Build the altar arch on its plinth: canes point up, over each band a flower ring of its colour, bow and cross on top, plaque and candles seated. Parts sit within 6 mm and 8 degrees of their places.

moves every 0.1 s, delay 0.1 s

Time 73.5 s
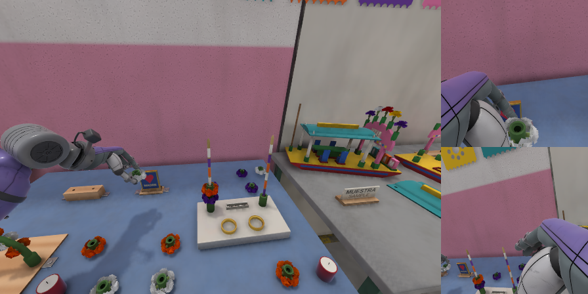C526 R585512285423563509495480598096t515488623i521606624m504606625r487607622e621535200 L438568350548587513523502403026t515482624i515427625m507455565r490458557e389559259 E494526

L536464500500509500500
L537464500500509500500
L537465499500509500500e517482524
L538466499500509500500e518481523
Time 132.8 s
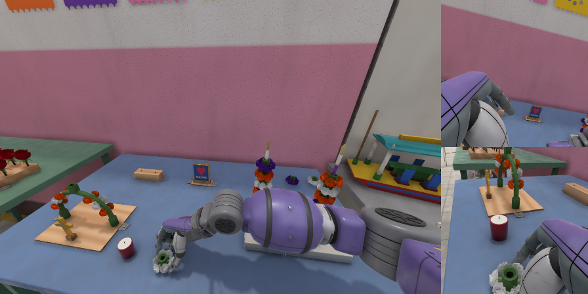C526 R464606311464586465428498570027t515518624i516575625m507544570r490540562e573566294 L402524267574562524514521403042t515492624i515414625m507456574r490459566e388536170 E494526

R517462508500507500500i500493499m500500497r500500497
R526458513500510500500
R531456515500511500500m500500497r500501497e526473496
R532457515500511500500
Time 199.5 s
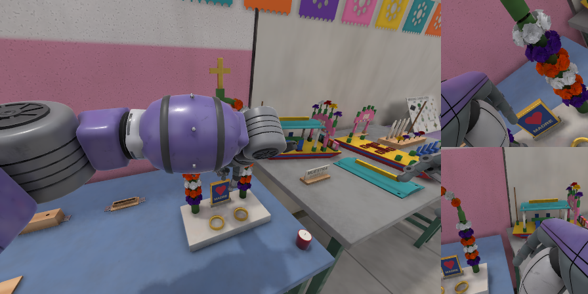C526 R576548301439577519511484598034t515513624i515579625m507544574r490540566e621538200 L502568337492599507540509409017t515475624i515431625m506457574r490460566e439520291 E494526

R484541525497497491500e509495533 L468460477503504492500
R485542524497497491500 L466460476503504492500
R486542523497496492500 L464463476502504491500
R486543523497496492500 L462466475503504491500e449494471
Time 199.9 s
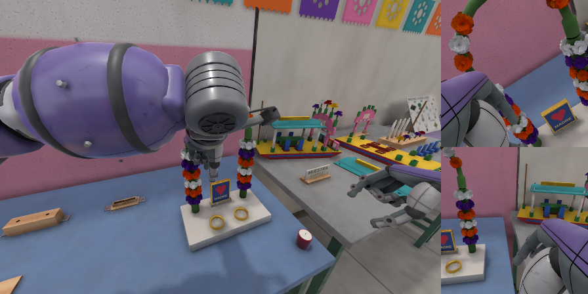C526 R569567311449585512503488599034t515513624i515580625m507544574r490540566e625535215 L489550326505599513536510407017t515475624i515431625m506456574r490460566e418515283 E494526

R485543523497497491500 L461468474503504491500e449496466
R485544520496497491500 L459469472503504490500e450501461
R486544518496496492500 L459473472503504490500e451507457
R487539513497496493500 L457475471504505490500
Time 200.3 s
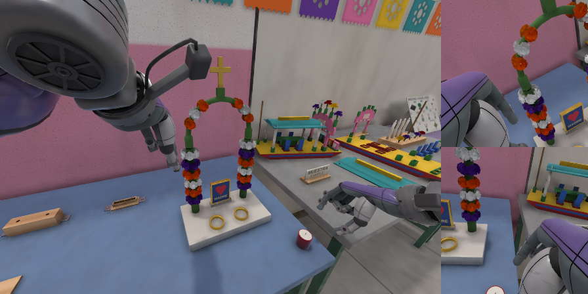C526 R563586320459591503496494600034t515513624i515580625m507544574r490540566e625538234 L472536314521596517531510406017t515475624i515431625m506456574r490460566e396515266 E494526

R490530507499498494500 L456478471504505490500
R495518503499499496500 L455481469504505490500
R498506501 L455484469504505490500
L454487469504505489500
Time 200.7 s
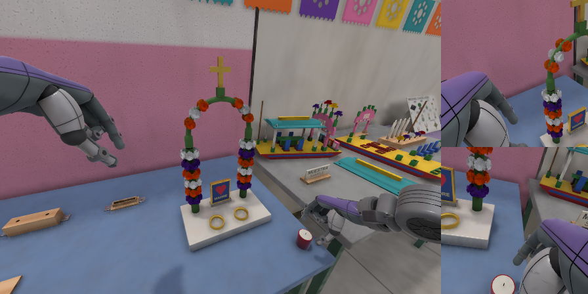C526 R560597323465594500492498600034t515513624i515580625m507544574r490540566e624540240 L454527301536591521526512404017t515475624i515431625m506456574r490460566e378524240 E494526

L455490469504505489500
L453492468504505489500
L453495468504505489500
L453498468504505489500e510524427
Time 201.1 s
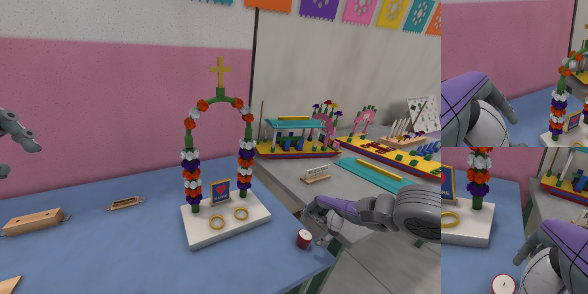C526 R560597323465594500492497600034t515513624i515580625m507544574r490540566e624540240 L434522288553582524521515403017t515475624i515431625m506456574r490460566e374535204 E494526

L453500468504505490500e515525441
L452502468505505490500e519525452
L454505468504505490500e517524464
L460506472503504491500
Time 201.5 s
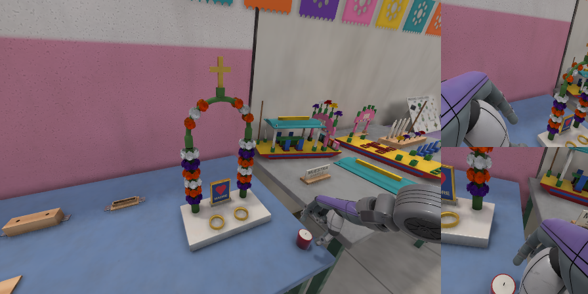C526 R560597323465594500492497600034t515513624i515580625m507544574r490540566e624540240 L414522274567570525516519403017t515475624i515431625m506456574r490460566e381546182 E494526

L469505479503503493500
L482503488502502496500
hold
L499501500
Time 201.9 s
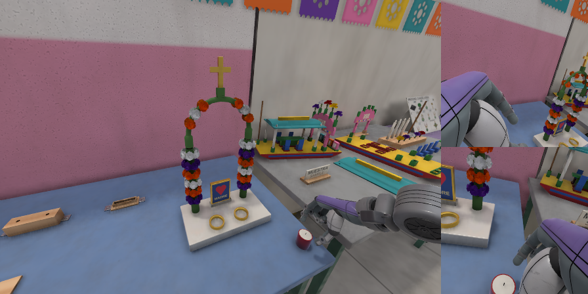C526 R560597323465594500492497600034t515513624i515580625m507544574r490540566e624540240 L403524266574562525515522403017t515475624i515431625m506456574r490460566e384550177 E494526

hold
hold
R499507500
R497515500t500501500i500499500
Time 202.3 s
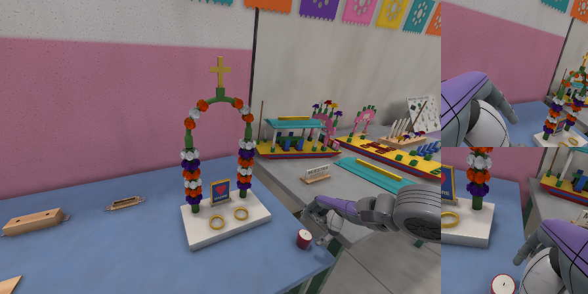C526 R560599323466594500492498600034t515513624i515580625m507544574r490540566e624540241 L403524266574563525514521403017t515475624i515431625m506456574r490460566e384550177 E494526

R496519500501500500500t500505500i500495500
R496519500
R497513500t500505500i500495500
R499505500t500504500i500495500
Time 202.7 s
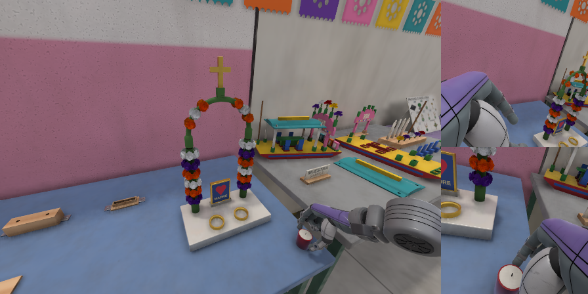C526 R558606323465594500492497600027t515518624i515575625m507544574r490540566e624542243 L403524266574563525514521403017t515475624i515431625m506456574r490460566e384550177 E494526

R500501500t500504500i500495500
Rt500504500i500495500
Rt500504500i500495500
Rt500504500i500499500
Rt500503499i500496499
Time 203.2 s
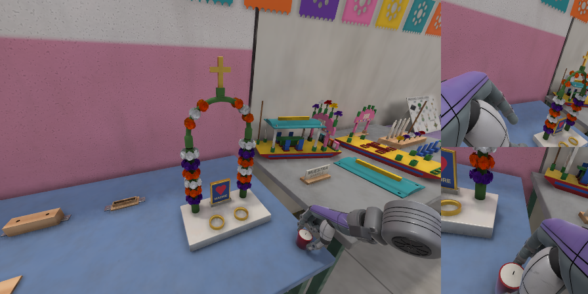C526 R558606323466594501492497600020t515522625i515570626m507544574r490540566e624542243 L403524266574563525514521403017t515475624i515431625m506456574r490460566e384550177 E494526

Rt500507498i501492498m500500497r500501498
Rr500500497
R498491501t501508499i501492499m500500497
R494480503500499500500m500500497r500500497
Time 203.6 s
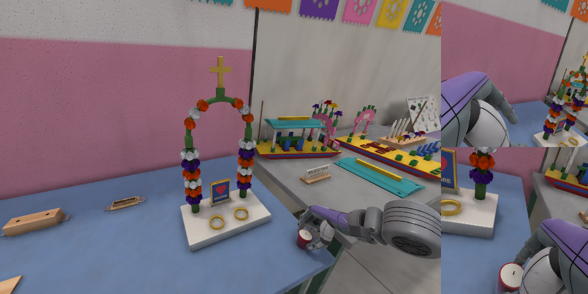C526 R558606323466594500492497600019t515522624i515569625m507544571r490540563e624542243 L403524266574563525514521403017t515475624i515431625m506456574r490460566e384550177 E494526

R483474508500497500500m500500497r500500497
R469476514500496500500i501492498m500500497
R461478519500495500500m500500497r500500497
R459480520500494500500e484501541
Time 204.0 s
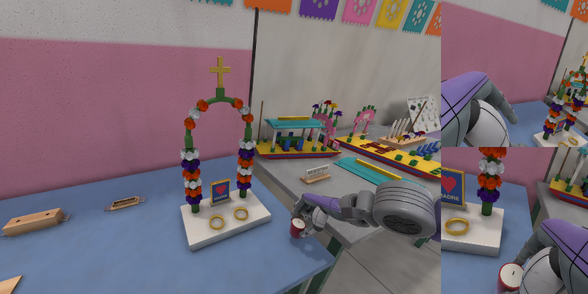C526 R548595328466594499488497599019t515522624i515569626m507544568r490540560e621543253 L403524266574563525514521403017t515475624i515431625m506456574r490460566e384550177 E494526

R456483520500494500500m500500497r500501498
R457487521500494500500
R456496521500493500500
R457504521501493500500r500502499
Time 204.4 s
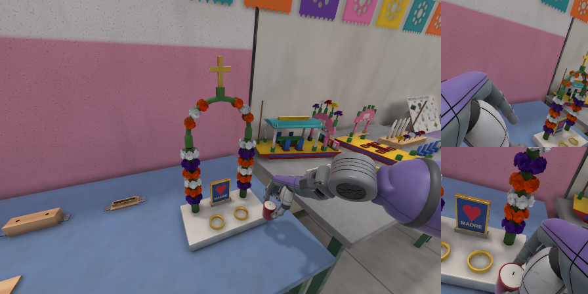C526 R530589337466594495478497598019t515522624i515569625m507544564r490541558e610544272 L403524266574563525514521403017t515475624i515431625m506456574r490460566e384550178 E494526

R466511516501495500500
R476515511500496500500
R488512506
R496505502
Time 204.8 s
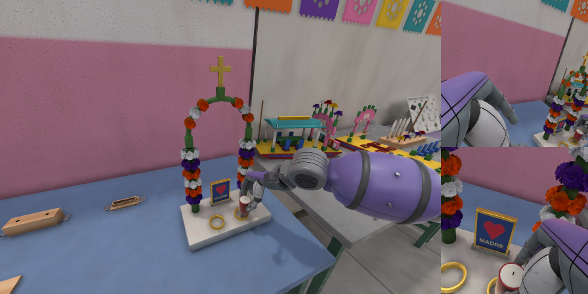C526 R516594343467594492471498596019t515522624i515569625m507544564r490543557e602547281 L403524266574563525514521403017t515475624i515431625m506456574r490460566e384550177 E494526

hold
hold
R500504499
R500507499t500506499i500495499
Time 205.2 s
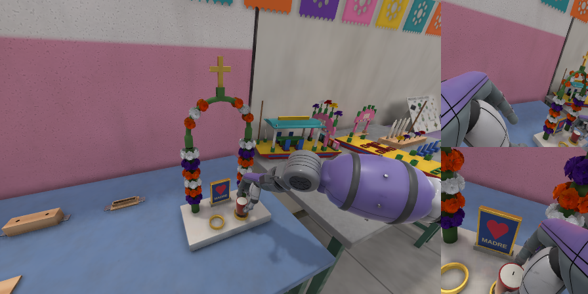C526 R516594343467594493471497596019t515522624i515569625m507544564r490543557e602548281 L403524266574563525514521403017t515475624i515431625m506456574r490460566e384550178 E494526

R500509499t500502500i500498500
R500508500t500499500i500501500
R500505500t500499500
Rt500498500i500502500
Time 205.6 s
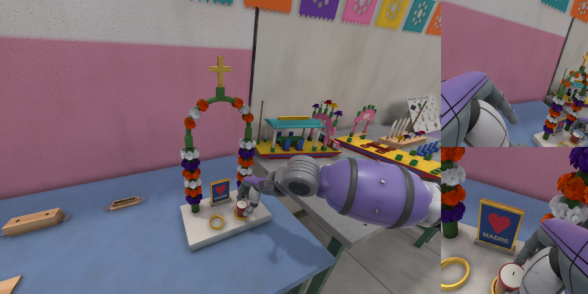C526 R516598343467594493471497596021t515521625i515570626m507544564r490543557e602549281 L403524266574563525514521403017t515475624i515431625m506456574r490460566e384550177 E494526

Rt500498500i500502500
Rt500495500i500506500m500500502r500499501
Rt500491500i500510500m500499505r500498505
Rt500493500m500500506r500499505
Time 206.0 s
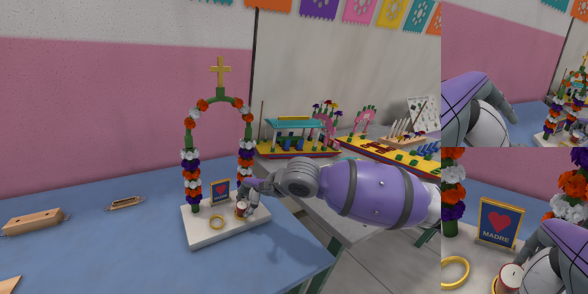C526 R516598343467594493471497596027t515518625i515574626m507544565r490542557e602549281 L403524266574563525514521403017t515475624i515431625m506456574r490460566e384550177 E494526

Rm499500506r500499506
Rm499500505r500499505
Lt500502500i500499500
R502490501m500500502 L501510502499502502500t500508500i500493500
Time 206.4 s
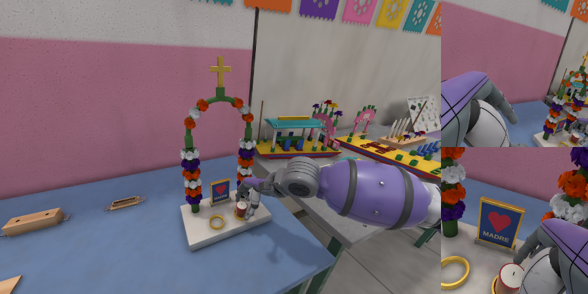C526 R516598343467594493471497596035t515512625i515581626m506543573r490540565e602549281 L403524266574563525514521403017t515475624i515431625m506456574r490460566e384550177 E494526

R504477502 L502525504498504505500t501511500i500490500
R509467498500500502500 L503539506498506508500
R516462491500500503500 L504548508498508511500t500505500
R524461483501502505500e523483474 L505551509497508512500e501504500
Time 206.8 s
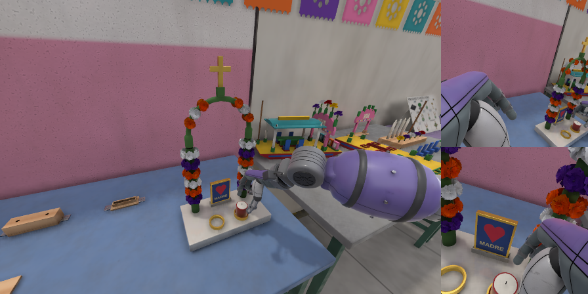C526 R519588342465593493471496596036t515512625i515581626m506544574r490540566e606544277 L404536268569570518506520402032t515485624i515421625m506456574r490460566e385551176 E494526

R529461476501502507500 L505553509497508512500e500503502
R531464473500502508500 L504552508497508511500e500501500
R533464472500502508500 L505554508497508512500e498498504
R532465473501502508500 L505552509497508512500e496497506
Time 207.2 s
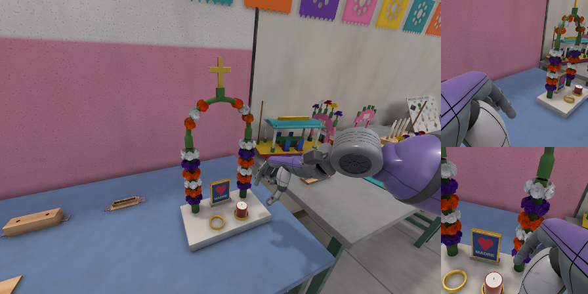C526 R531571332456589496475492597036t515512625i515581626m506544574r490540566e618539260 L405561271558581506490515402033t515487624i515421625m506456574r490460566e385552177 E494526

R534465471501503508500 L505554509497508512500e495497508
R534466471501503508500 L504551509498508512500e494496509
R534468471500502508500 L504551508497508512500e492494513
R535469471500502508500 L504545507497507510500
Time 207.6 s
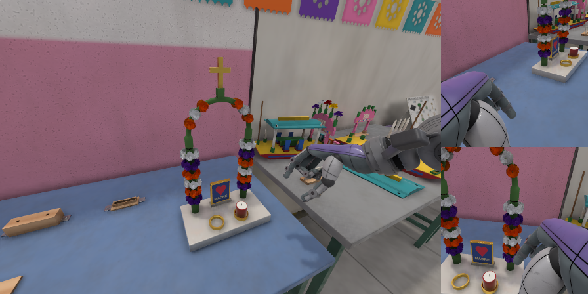C526 R546556320445584500481487597036t515512625i515581626m506544574r490540566e625537237 L407584275543590496475508403033t515487624i515421625m506456574r490460566e382550182 E494526

R536469470501502508500 L504536506498505508500
R536469468501502508500 L502522504499503505500
R536471468501502508500
R538473468501502508500
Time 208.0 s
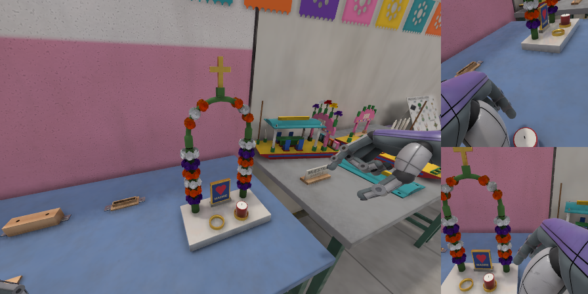C526 R560542306436577504486484598036t515512625i515581626m506544574r490540566e625538215 L408598277533594491468502405033t515487624i515421625m506456574r490460566e380548185 E494526

R539473468501502509500e493513464
R538475468500502508500e492514470
R538477468500502508500e492513474
R534480472500502507500
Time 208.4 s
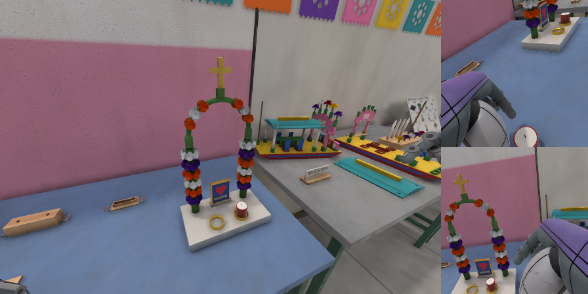C526 R576530292427568508492481598036t515512625i515581626m506544574r490540566e621543200 L408597277533594491468502405033t515487624i515421625m506456574r490460566e380548185 E494526

R527485478500502505500
R516492487500501503500
R506496495
R501499500
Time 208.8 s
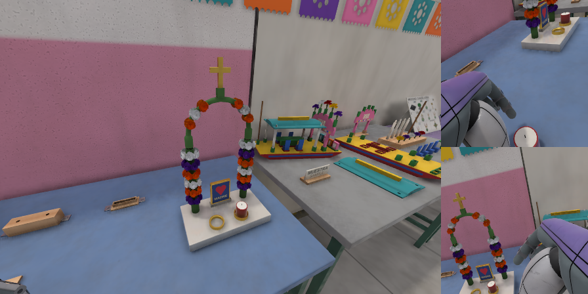C526 R586525284423563510496479598036t515512625i515581626m506544574r490540566e620546196 L408598277533594491468502405033t515487624i515421625m506456574r490460566e380548185 E494526

hold
hold
L502507499
L504515499501500500500t500498500i500501500
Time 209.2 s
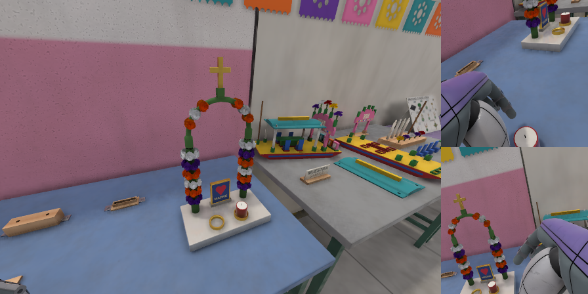C526 R586524284423563510496479598036t515512625i515581626m506544574r490540566e620545197 L408599277533594491468502405033t515487624i515421625m506456574r490460566e380548185 E494526

L504519500t500494500i500505500e500503501
L504519500e500504501
L502513500t500495500i500505500e500503500
L501505500t500496500i500505500e500500499
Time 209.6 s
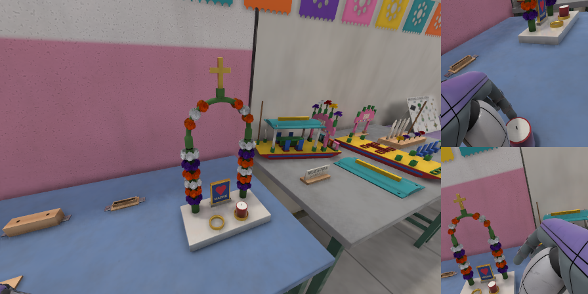C526 R586525284423563510495479598036t515512625i515581626m506544574r490540566e620546196 L410606277533594492468503405026t515481624i515425625m506456574r490460566e380549186 E494526

Lt500497500i500505500e500500499
Lt500497500i500505500
Lt500497500i500505500
Lt500496500i500505500
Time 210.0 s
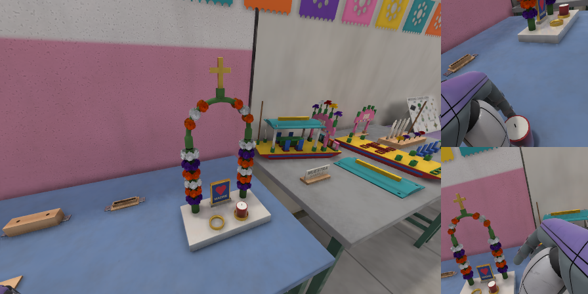C526 R586525284423563510496479598036t515512625i515581626m506544574r490540566e620545197 L410606277533594492468503405021t515478624i515430626m506456574r490460566e380549186 E494526

Lt500498500i500503499
Lt500494499i500507498m500500498r500500498
L500499500m500500497r500500497
L502489501t501492499i501508499
